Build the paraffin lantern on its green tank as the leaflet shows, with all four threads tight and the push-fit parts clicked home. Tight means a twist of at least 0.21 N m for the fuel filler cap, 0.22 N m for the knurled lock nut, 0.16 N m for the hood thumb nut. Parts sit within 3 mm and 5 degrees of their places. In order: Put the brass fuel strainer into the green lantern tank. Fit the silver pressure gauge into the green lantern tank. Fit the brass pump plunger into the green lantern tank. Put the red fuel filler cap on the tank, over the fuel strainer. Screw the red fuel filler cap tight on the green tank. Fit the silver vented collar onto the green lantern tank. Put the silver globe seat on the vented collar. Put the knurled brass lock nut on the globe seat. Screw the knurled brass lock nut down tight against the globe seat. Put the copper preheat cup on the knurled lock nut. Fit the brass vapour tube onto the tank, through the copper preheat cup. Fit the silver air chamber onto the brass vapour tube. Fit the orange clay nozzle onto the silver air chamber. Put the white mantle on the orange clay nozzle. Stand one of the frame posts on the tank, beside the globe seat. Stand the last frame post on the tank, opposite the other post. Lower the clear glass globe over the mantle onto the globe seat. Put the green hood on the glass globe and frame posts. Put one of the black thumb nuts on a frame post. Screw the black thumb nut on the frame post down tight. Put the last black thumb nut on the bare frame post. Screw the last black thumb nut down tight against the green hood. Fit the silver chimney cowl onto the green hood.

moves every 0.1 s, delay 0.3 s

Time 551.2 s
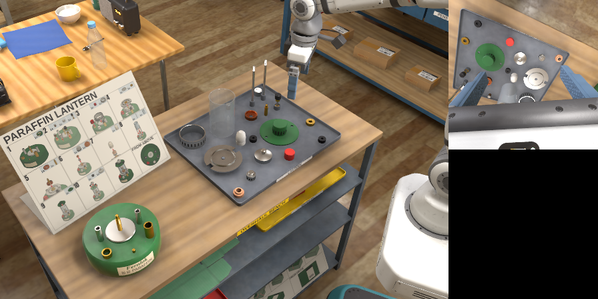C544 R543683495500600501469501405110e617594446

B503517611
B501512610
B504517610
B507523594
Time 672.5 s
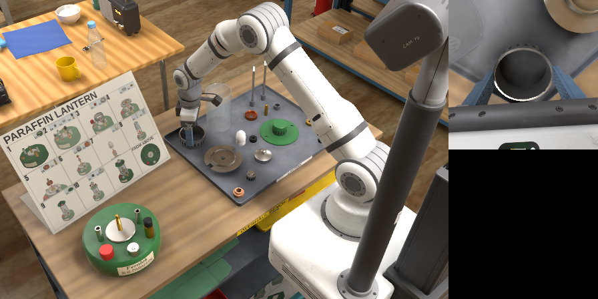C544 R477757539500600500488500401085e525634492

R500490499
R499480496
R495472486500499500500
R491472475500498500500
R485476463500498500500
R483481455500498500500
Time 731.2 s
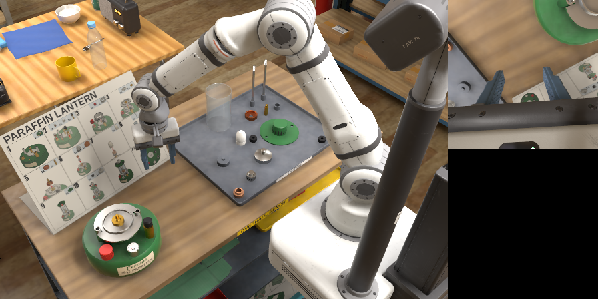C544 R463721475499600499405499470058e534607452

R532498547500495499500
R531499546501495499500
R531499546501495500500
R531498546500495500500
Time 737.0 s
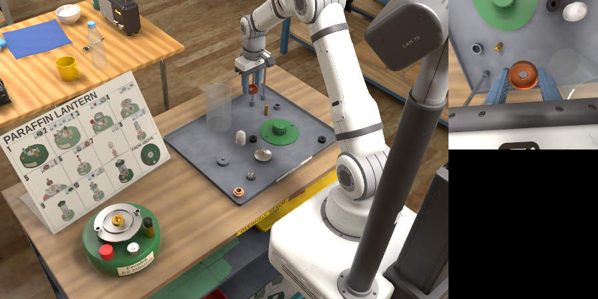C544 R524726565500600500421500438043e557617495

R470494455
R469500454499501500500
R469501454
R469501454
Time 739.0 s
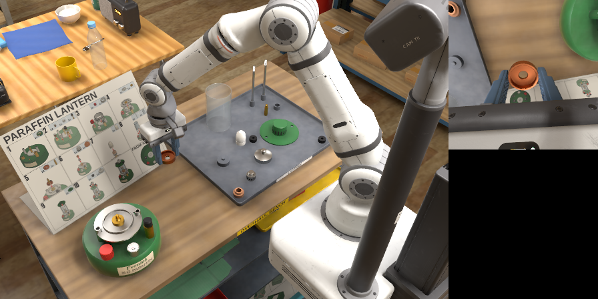C544 R461723472500600500420501440043e532608451

R469502454
R469501454
R470501456
R474502461
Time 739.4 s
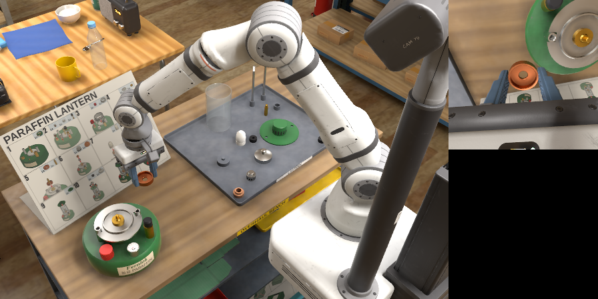C544 R446723451500600500420500441043e524612443

R479504469
R487508482
R495511492
R499508498
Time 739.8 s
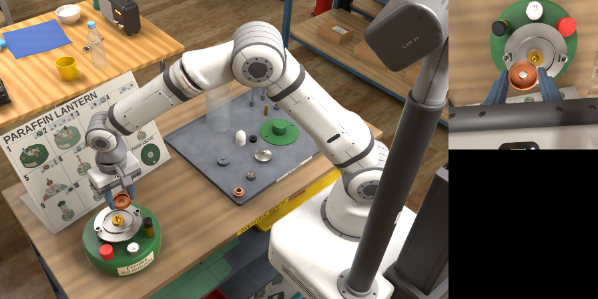C544 R437724437500600500420500441043e517618436

R500503500500501500500
hold
hold
hold
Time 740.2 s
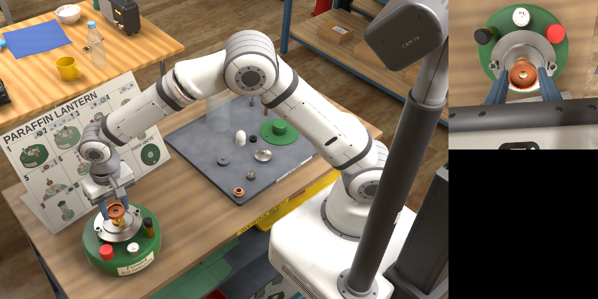C544 R435727434500600500419500441043e515620435

R501501500
R501504500
R500505500
R500506500
R500505500
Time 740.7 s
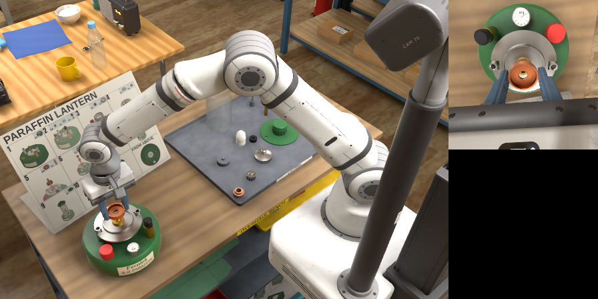C544 R436729435500600500419500441043e514620435

R501505500
R500505500
R500505500
R500505500
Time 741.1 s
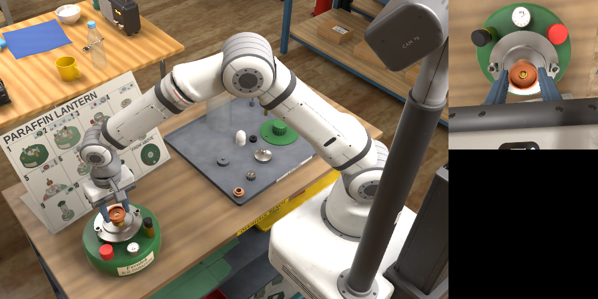C544 R436731435500600500419500441043e514621435

R500506500
R500506500
R500505500
R501503500
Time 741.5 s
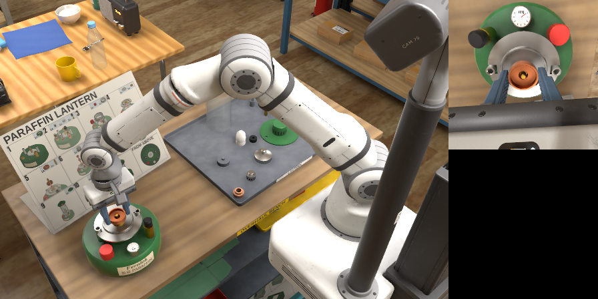C544 R436733435500600500419500441043e512622435

hold
hold
R500500500500500500500
hold
hold
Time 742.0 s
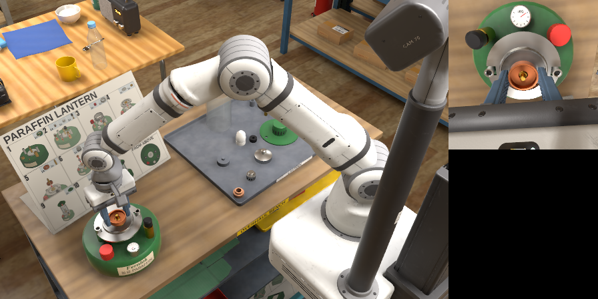C544 R435734435500600500419500441043e512622435

hold
R500500500500500500510
hold
hold
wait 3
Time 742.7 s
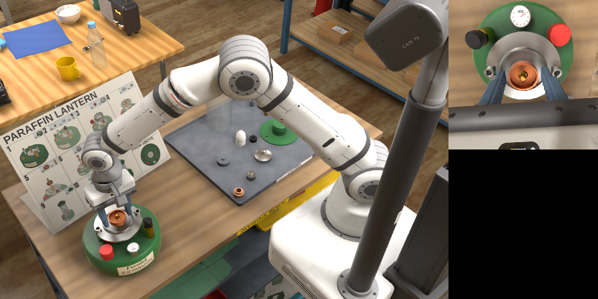C544 R435734435500600500419500441053e512622435

R501490500
R501480501
R503467503
R506460508500500499473
R514461519
R523468530500500500500
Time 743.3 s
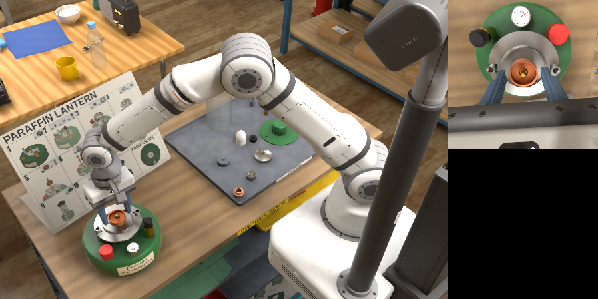C544 R436726435500600500419499441053e516619435

R530483539
R533497543
R534508544500501499500
R533510545
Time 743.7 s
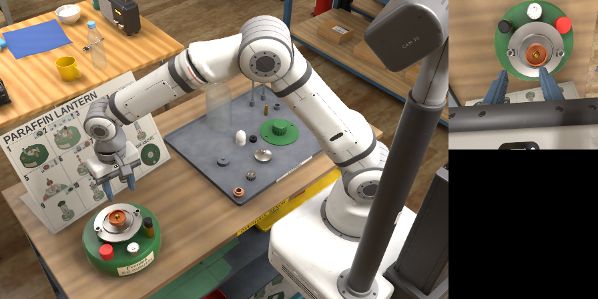C544 R443714444500600500419499441037e526610440

R534511545
R534511544
R534511544
R533510544501501500500
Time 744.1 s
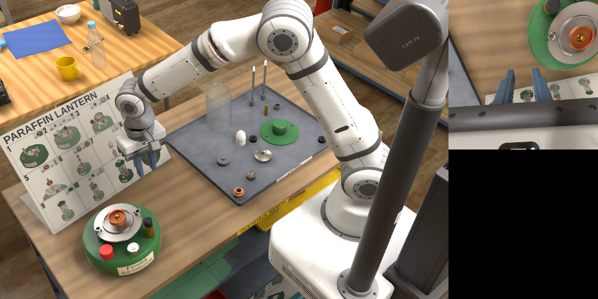C544 R457717463500600499419500442026e534606447

R534510544
R534511544
R533511544
R533511544500501500500
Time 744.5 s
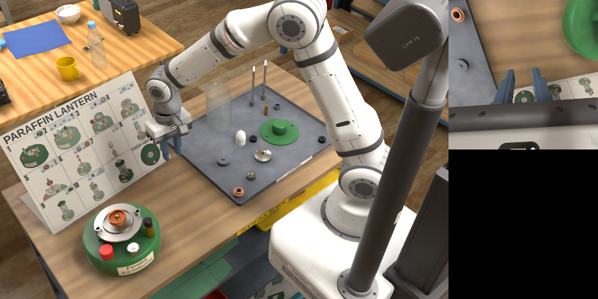C544 R473722484500600500418500443026e539604455

R534511544
R534511544
R533511544
R533511544
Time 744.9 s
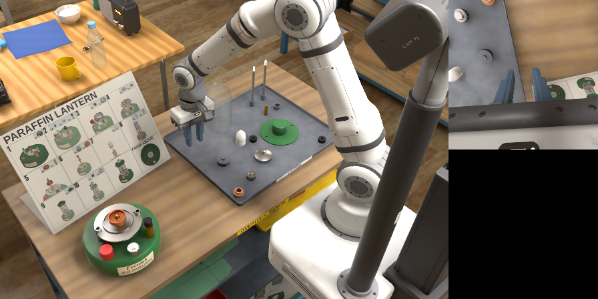C544 R485726500500600499418499443026e544605463

R534510545
R534510545501501500500
R533511545
R533511544500501499500
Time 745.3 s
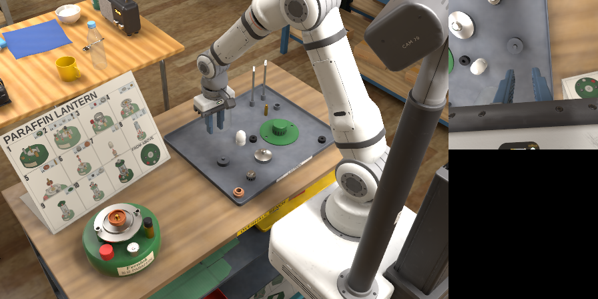C544 R500731518500600499418499443026e548607473

R533511544
R533511544
R533511545501501500500
R534511545
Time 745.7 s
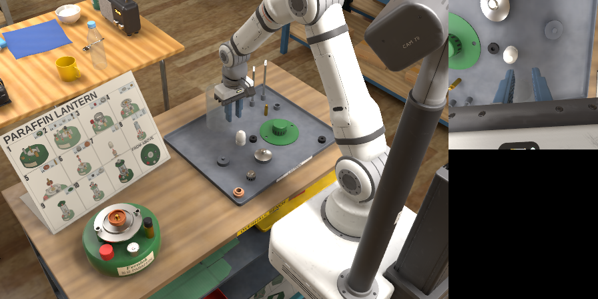C544 R514735537500600499417500444026e552611485

R534510544
R533510543
R528510538
R522511530
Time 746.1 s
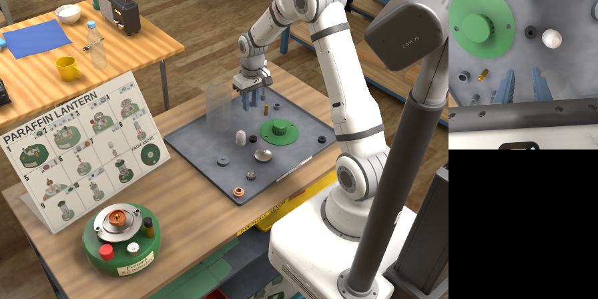C544 R530741558500600499416500445026e557618497

R513512518
R506513507500501500500
R501508501
R500503500
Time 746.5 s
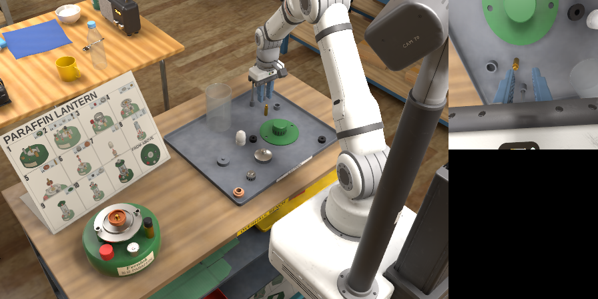C544 R540745570500600499416500445026e561624505

hold
hold
R500507500
R500514500
R501520500
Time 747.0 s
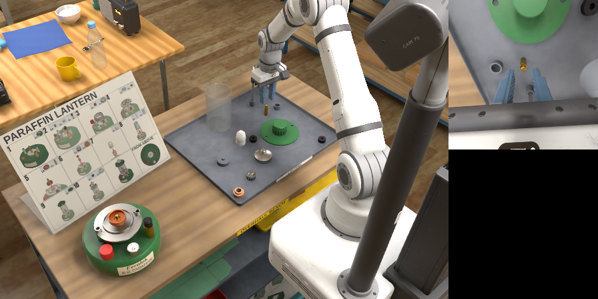C544 R540748571500600499416500446026e561626507

R501522499
R500518499
R500512500
R500505501501500500500
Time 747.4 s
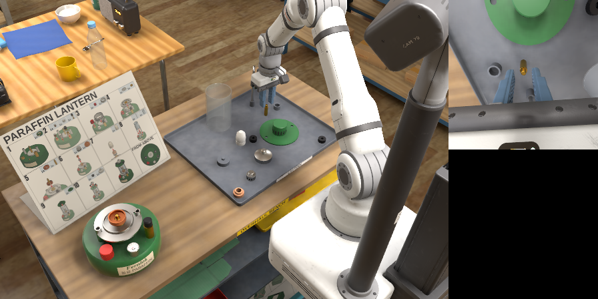C544 R540754571500600499416500446026e560630510

hold
R500500499
R500500499500500500474
hold
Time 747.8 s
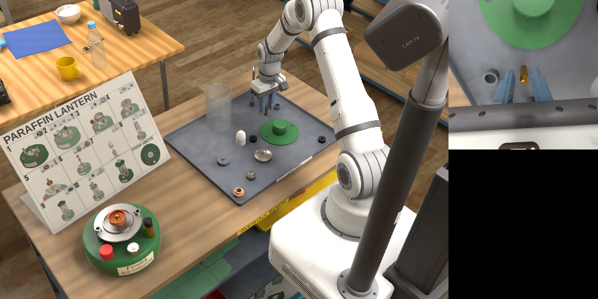C544 R540758572500600500416500446026e560631511

hold
hold
hold
hold
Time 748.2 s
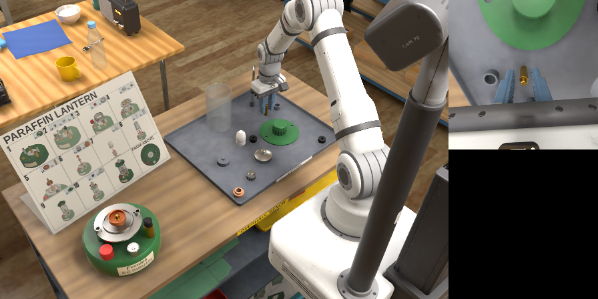C544 R540758571500600500416500446016e560631511

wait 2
R500489500
R499478499
R497466496
R493461491
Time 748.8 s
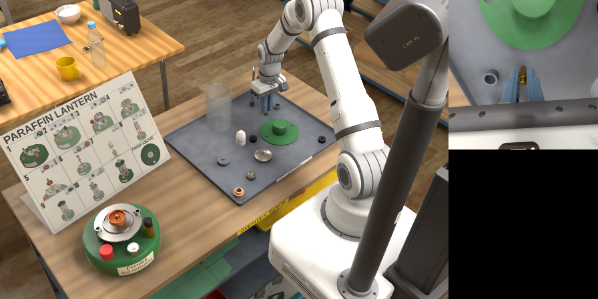C544 R540758571500600500416500446010e560630510

R485461480
R477467469
R471478461
R468488457
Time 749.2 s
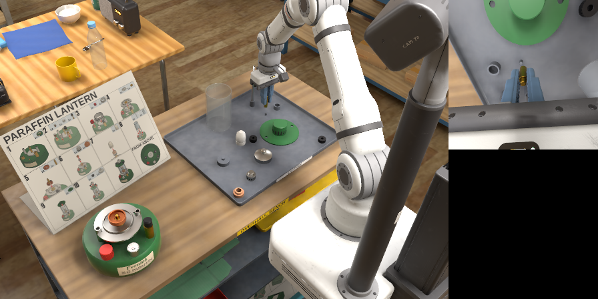C544 R538744569500600500416500446010e560621502

R467493456499501500500
R467493456
R467494456
R467494456
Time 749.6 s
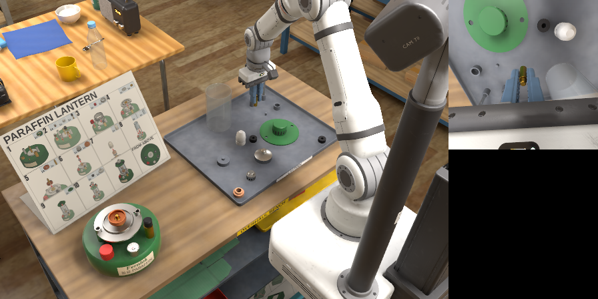C544 R524735550500600500416501446010e556613490

R466494456500501500500
R466494455
R467493455
R467493456
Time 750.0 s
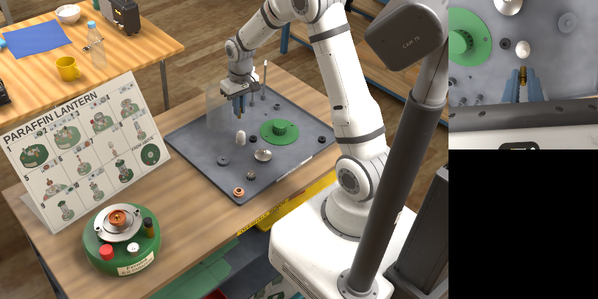C544 R512733534500600500415500447010e550609479

R467494456
R467494456
R467494456
R466494456
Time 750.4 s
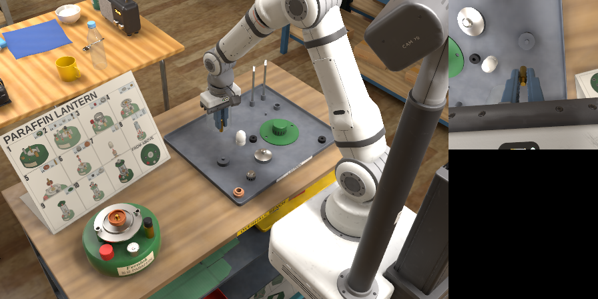C544 R496730513501600500415501447010e545606469

R466494456500501500500
R466494456
R467493456
R467493456499501501500
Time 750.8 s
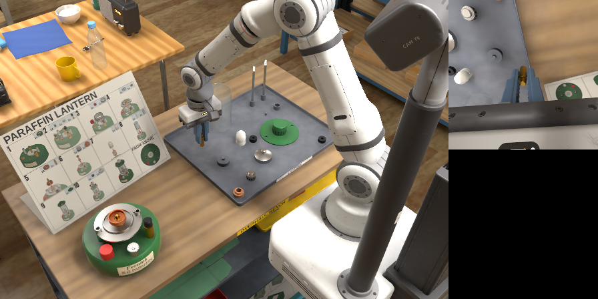C544 R483728497501600500415501447010e540606460

R467494456
R466495456
R466494456
R466494456
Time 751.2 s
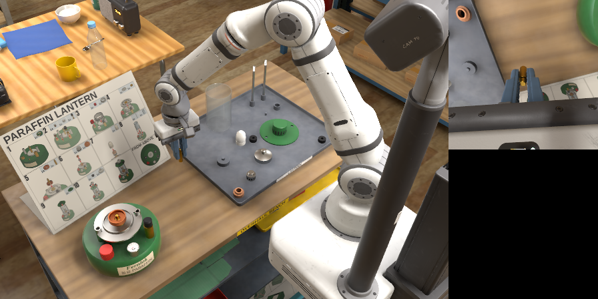C544 R467725476500600500414500449010e534607452

R467494456
R467494456
R466494456500501500500
R467494457
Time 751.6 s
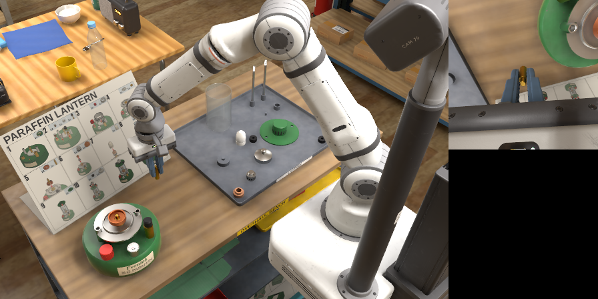C544 R455723459500600500414500449010e527610445

R471496462
R477499470
R486505482
R494510492
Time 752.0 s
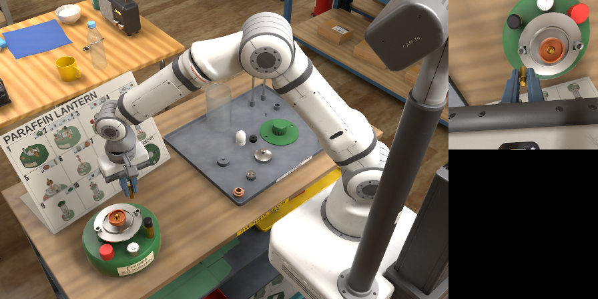C544 R439721439501600500414501450010e520615437

R499508498
hold
hold
hold
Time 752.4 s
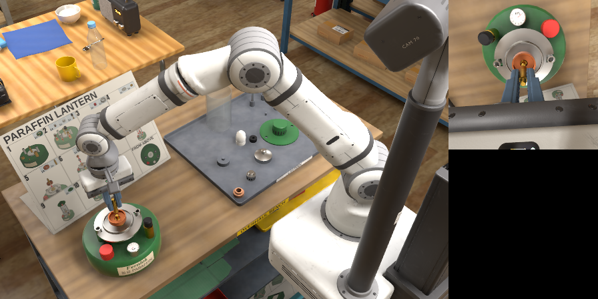C544 R435723435500600500414500450010e516618435

hold
R500502500
R501504500
R501505501
R500505501
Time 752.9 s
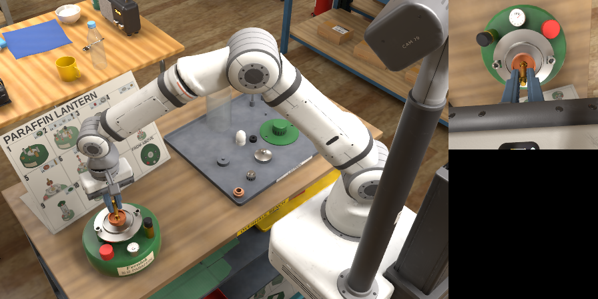C544 R435724435500600500414500450010e516618435

R500505500
R500505500
R500505500
R500505500
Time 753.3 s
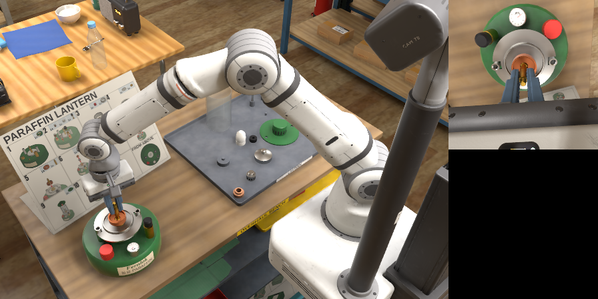C544 R436726435500600500414500450010e515619435

R500505500
R501505500
R500505500
R500507500
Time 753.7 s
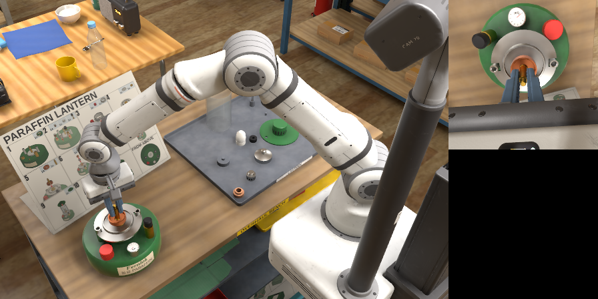C544 R436728435500600500414500450010e514620435

R500509500
R500511500
R501513500
R501514500
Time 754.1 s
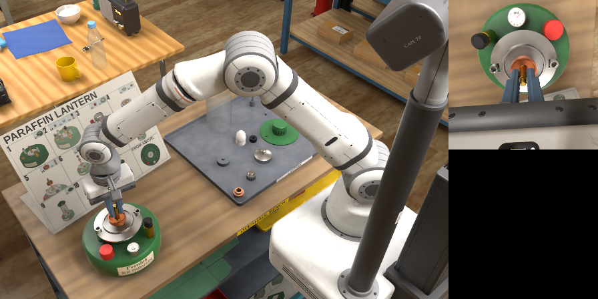C544 R435728435500600500414500450010e514620435

R501513500
hold
hold
R501503500
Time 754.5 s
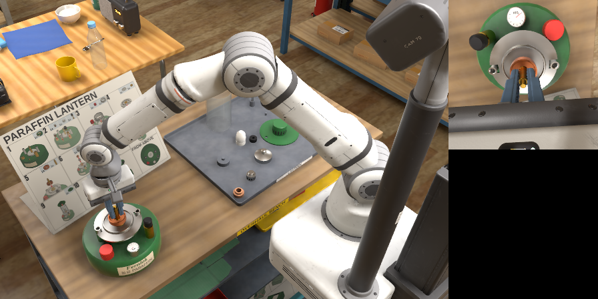C544 R435730435499600500414500450011e514621435

R501498500
R501497500
hold
R501496500
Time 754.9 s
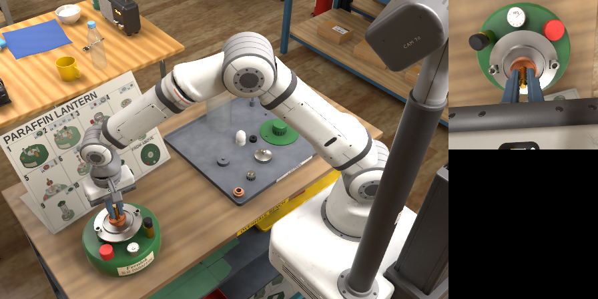C544 R435730435500600500414500450010e514620435

hold
R501499500500500500500
hold
hold
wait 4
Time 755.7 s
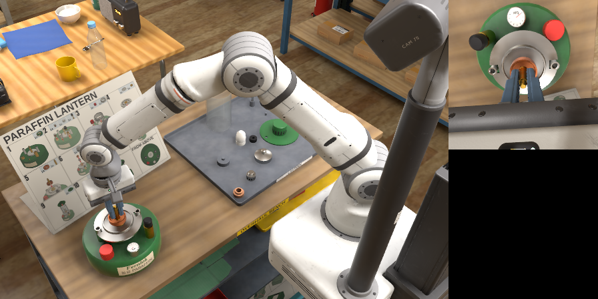C544 R435730435500600500414500450010e514620435

hold
R501499500500500500510
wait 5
R500489500
R500476500
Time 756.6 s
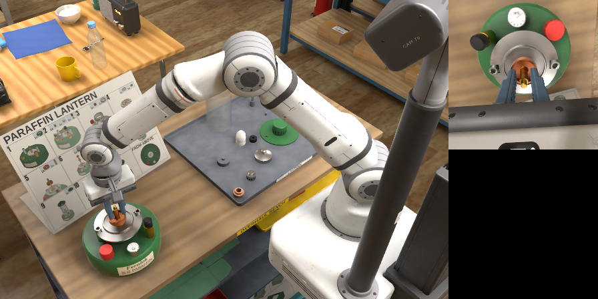C544 R436729435500600500414500450020e514620435

R501464501
R503458502
R510456508500500499500
R521459515500500499522
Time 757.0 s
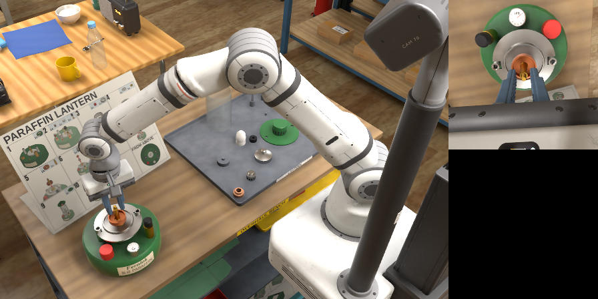C544 R436721435500600500414500450020e518617435

R533476523
R541495529
R543510531
R543516530
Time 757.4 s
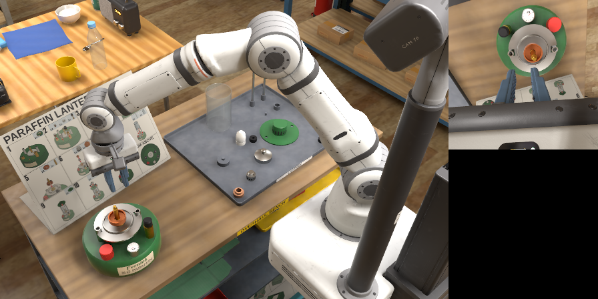C544 R444705441500600500414500450031e529608437

R543519530
R543519530
R543519530
R543519530
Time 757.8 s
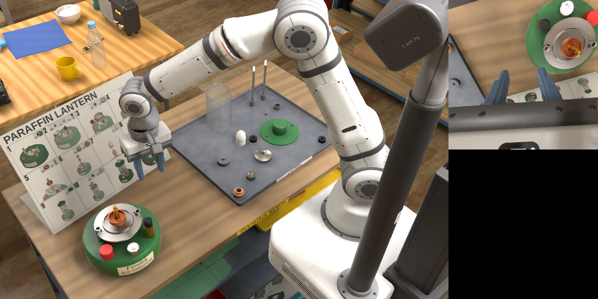C544 R462711453500600500414500450042e540602442

R543519530
R542519530
R542519529
R543519529500501500500
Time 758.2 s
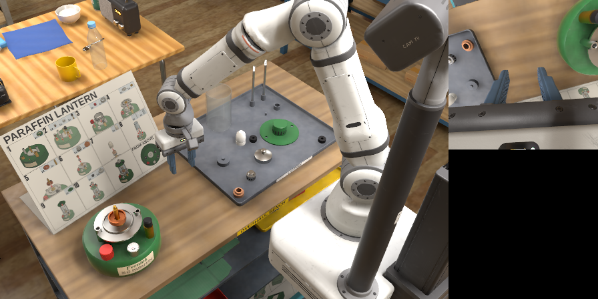C544 R480719466500600500414500450042e547599446

R543519530
R543519530
R542519530
R542520530
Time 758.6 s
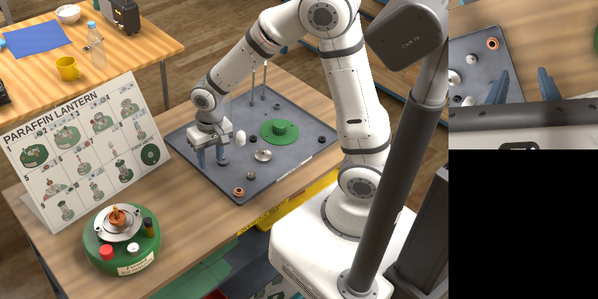C544 R498728478500600499413499450042e552598451

R540524529
R536528526
R525532518
R515532510
